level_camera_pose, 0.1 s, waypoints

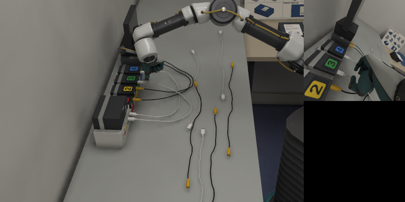R -84 891 1305, -9 99 4, 26 -1 97, 7, tips 18 31 106, 18 63 108, 6 44 74, -10 40 66, -21 39 60. Base. Camera 1815, -5 62 79, 100 8 0
R479723576491599504526499597007t500500500i500500500m500500500r500500500l500500500 B500500500

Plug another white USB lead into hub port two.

R482722575491600504525498597008t500499500i500501500m500500499l500500499 B500499500
